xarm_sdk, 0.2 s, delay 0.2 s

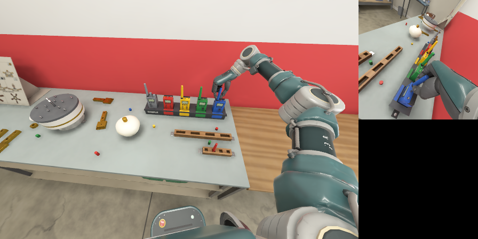R 605 -309 954, -15 3 -99, 21 98 0, 2, tips 15 34 124, 16 58 126, 7 44 74, -10 40 66, -21 40 59. Base. Head -9 50. Camera 130 -16 1377, 63 -10 -77, -16 -99 0
arm.set_servo_cartesian([604.8, -309.2, 954.1, -179.8, -8.9, 168.1])
arm.set_gripper_position(19)
arm.move_thumb(14.9, 34.0, 124.2)
arm.move_index(15.9, 58.4, 125.6)
arm.move_middle(6.7, 43.9, 73.9)
arm.move_ring(-9.9, 40.4, 65.9)
arm.move_little(-21.1, 39.5, 58.9)
base.move(0.0, 0.0, 0.0)
head.move(-9.2, 50.1)

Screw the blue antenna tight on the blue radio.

arm.set_servo_cartesian([603.9, -311.4, 951.9, -179.5, -8.6, 132.1])
arm.set_gripper_position(0)
arm.move_thumb(16.9, 49.1, 118.8)
arm.move_index(18.9, 40.4, 119.1)
arm.move_middle(6.7, 44.0, 68.4)
arm.move_ring(-9.9, 40.4, 61.5)
arm.move_little(-20.2, 39.6, 55.5)
base.move(0.1, 0.0, 0.0)
